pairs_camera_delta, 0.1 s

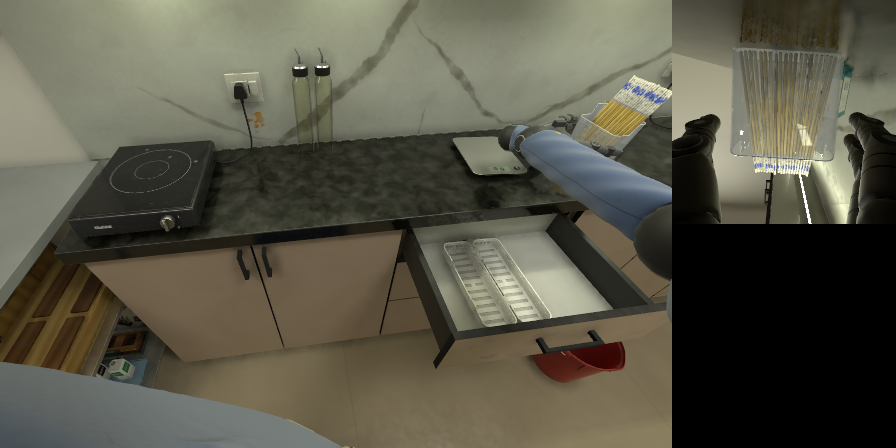R 774 -268 894, 99 -7 16, -16 -70 69, 152, tips 0 -92 177, 15 90 178, -15 91 178. Base. Camera 1362, 0 -70 -71

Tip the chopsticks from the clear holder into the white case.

position x=+9 y=-1 z=+2 rotation rx=+0.0 ry=-0.3 rz=-0.2 grip=-1 index index_x=+0 index_y=+0 index_z=+0 middle middle_x=+0 middle_y=+0 middle_z=+1
